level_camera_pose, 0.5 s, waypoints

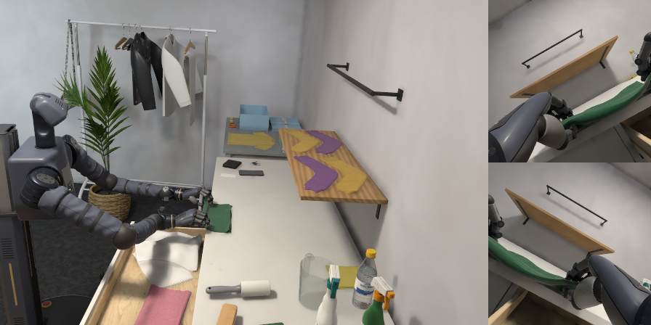R -119 916 1638, 80 57 20, 58 -82 0, 3, tips 16 41 122, 21 58 124, 4 61 125, -12 60 121, -27 62 109. L -120 917 1832, 80 57 -20, -58 81 0, 9, tips 15 -36 122, 21 -59 124, 4 -62 124, -12 -60 122, -28 -62 109. Base. Camera 1042, 2 35 94, 100 -6 0
R470729660580557520558418500003t500500500i500500500m500500500r500500500l500500500 L470729708580557480442581500009t500500500i500500500m500500500r500500500l500500500 B500500500

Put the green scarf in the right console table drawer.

R470729660580557520558418500014t499491503i500503502m500501501r500499500l500499500 L470729708580557480442581500000t501488496i500505498m500504499r500503500l500502500
